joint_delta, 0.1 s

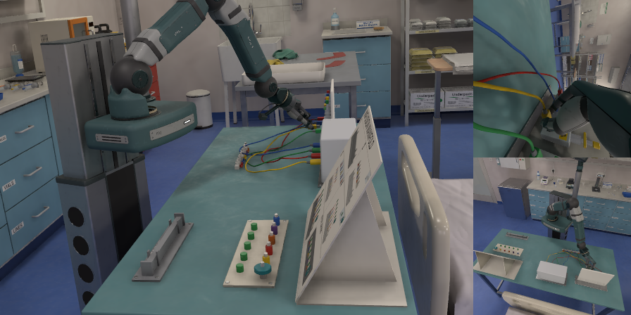R joints -66 48 106 -28 -57, 335 577 68, 65 21 -73, -31 95 0, 3, tips 16 34 125, 16 60 125, 7 45 62. Torso joints 699. Base. Camera 1103 -1205 554, -50 82 -29, 87 50 -8

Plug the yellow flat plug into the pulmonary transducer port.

R507509486499498497t500513496i502486495m500500500 B500500500
